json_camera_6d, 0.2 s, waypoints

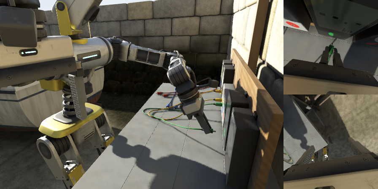R -142 46 256, 4 93 36, -66 30 -69, 110. L 225 116 613, 50 85 14, -36 35 -87, 14. Base. Camera 422, -4 -93 -36
{"right": {"position": [-0.142, 0.046, 0.256], "rotation": [0.748, 0.210, -0.630, -0.663, 0.296, -0.688], "gripper": 0.110}, "left": {"position": [0.225, 0.116, 0.613], "rotation": [0.789, -0.383, -0.481, -0.358, 0.351, -0.865], "gripper": 0.014}, "base": [0.000, 0.000, 0.000]}

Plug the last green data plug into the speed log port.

{"right": {"position": [-0.142, 0.046, 0.256], "rotation": [0.748, 0.210, -0.630, -0.663, 0.296, -0.688], "gripper": 0.110}, "left": {"position": [0.246, 0.117, 0.606], "rotation": [0.787, -0.385, -0.482, -0.359, 0.349, -0.866], "gripper": 0.000}, "base": [0.000, 0.000, 0.000]}
